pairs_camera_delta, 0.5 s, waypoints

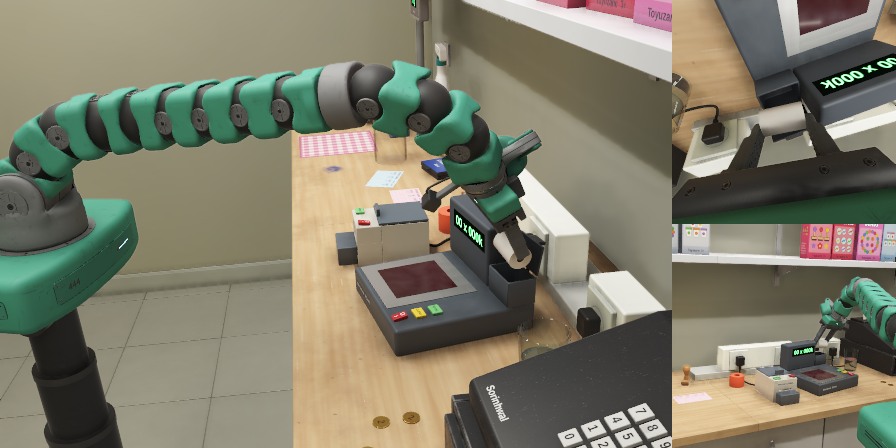R 276 24 1080, 45 68 57, -25 -52 82, 56. Camera 628, -7 -92 -39

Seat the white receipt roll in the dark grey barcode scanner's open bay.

position x=+6 y=+28 z=+19 rotation rx=+0.0 ry=+0.1 rz=-0.1 grip=-5
